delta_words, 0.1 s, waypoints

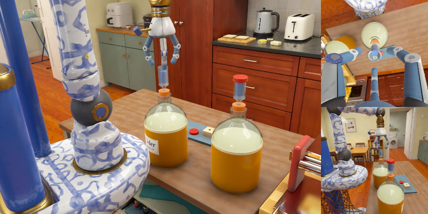R -6 266 960, -1 100 0, -8 0 100, 67, tips 0 -42 147, 36 20 147, -36 21 147. Base. Camera 1467, -2 41 91, 100 6 0

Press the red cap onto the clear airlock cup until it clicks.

R right 20 up 10 away 30 tipaway 0 open 1t500499500i500500500m499500500 B500500500
